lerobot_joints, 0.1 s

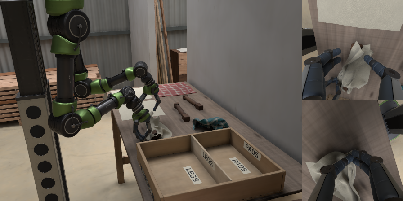R joints -35 -18 117 -35 -78 -119, 363 -103 20, 1 -1 -100, -91 42 -1, 0, tips 0 -6 146, 12 6 147, -12 6 147. L joints -20 -2 115 -10 -84 -162, 448 97 87, -17 0 -99, 99 0 -17, 55, tips 0 36 145, 12 -36 146, -12 -35 147. Torso joints 704. Base. Camera 100 -1339 685, 23 91 -35, 96 -26 -4
{"right_j1.pos": -34.8, "right_j2.pos": -18.2, "right_j3.pos": 116.9, "right_j4.pos": -35.1, "right_j5.pos": -78.1, "right_j6.pos": -119.4, "right_grip.pos": 0, "right_thumb_x.pos": 0.0, "right_thumb_y.pos": -6.4, "right_thumb_z.pos": 146.3, "right_index_x.pos": 11.5, "right_index_y.pos": 6.0, "right_index_z.pos": 147.2, "right_middle_x.pos": -11.5, "right_middle_y.pos": 5.8, "right_middle_z.pos": 147.0, "left_j1.pos": -20.2, "left_j2.pos": -1.7, "left_j3.pos": 114.6, "left_j4.pos": -9.9, "left_j5.pos": -84.2, "left_j6.pos": -161.5, "left_grip.pos": 43, "left_thumb_x.pos": 0.0, "left_thumb_y.pos": 36.4, "left_thumb_z.pos": 145.2, "left_index_x.pos": 11.5, "left_index_y.pos": -35.8, "left_index_z.pos": 146.5, "left_middle_x.pos": -11.5, "left_middle_y.pos": -35.1, "left_middle_z.pos": 146.7, "t1.pos": 704.3, "forward.pos": 0.0, "left.pos": 0.0, "turn_left.pos": 0.0}

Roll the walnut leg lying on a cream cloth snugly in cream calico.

{"right_j1.pos": -34.1, "right_j2.pos": -18.4, "right_j3.pos": 119.1, "right_j4.pos": -33.9, "right_j5.pos": -78.1, "right_j6.pos": -122.9, "right_grip.pos": 0, "right_thumb_x.pos": 0.0, "right_thumb_y.pos": 2.0, "right_thumb_z.pos": 142.3, "right_index_x.pos": 11.5, "right_index_y.pos": -0.3, "right_index_z.pos": 144.4, "right_middle_x.pos": -11.5, "right_middle_y.pos": -0.5, "right_middle_z.pos": 144.3, "left_j1.pos": -20.2, "left_j2.pos": -1.7, "left_j3.pos": 114.6, "left_j4.pos": -9.9, "left_j5.pos": -84.1, "left_j6.pos": -161.5, "left_grip.pos": 44, "left_thumb_x.pos": 0.0, "left_thumb_y.pos": 36.4, "left_thumb_z.pos": 145.2, "left_index_x.pos": 11.5, "left_index_y.pos": -35.9, "left_index_z.pos": 146.4, "left_middle_x.pos": -11.5, "left_middle_y.pos": -35.0, "left_middle_z.pos": 146.4, "t1.pos": 704.4, "forward.pos": 0.0, "left.pos": 0.0, "turn_left.pos": 0.0}
